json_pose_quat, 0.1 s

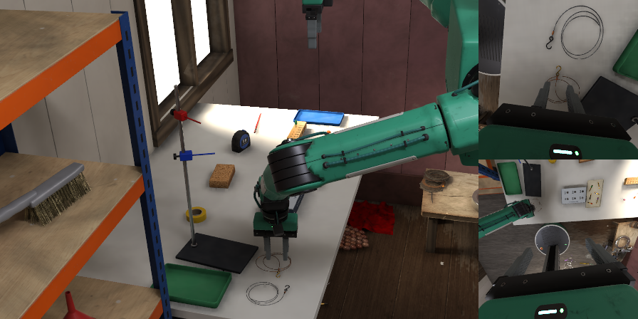R 466 -185 1317, 0 0 -100, 0 -100 0, 110. L 553 9 778, 1 0 -100, 100 5 1, 34. Camera 293 1468 1890, 20 -85 -48, -98 -19 -6
{"right": {"position": [0.466, -0.185, 1.317], "rotation": [0.001, -1.000, 0.001, 0.001], "gripper": 0.110}, "left": {"position": [0.553, 0.009, 0.778], "rotation": [0.003, 0.688, 0.726, 0.001], "gripper": 0.034}}

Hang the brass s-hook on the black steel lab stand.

{"left": {"position": [0.553, 0.008, 0.773], "rotation": [0.004, 0.687, 0.726, 0.001]}}
